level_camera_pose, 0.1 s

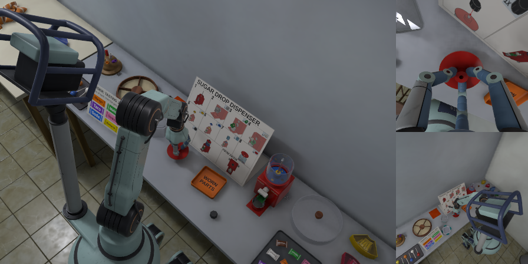R -73 1264 857, 0 100 0, 78 0 -63, 21, tips 0 -19 147, 15 8 147, -15 9 147. Base. Camera 1324, 1 80 60, 100 -1 0
R482816464500600500578500437021t500500500i500500500m500500500 B500500500

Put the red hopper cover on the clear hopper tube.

R487802462500600501571501430005t500509496i489493494m511492493
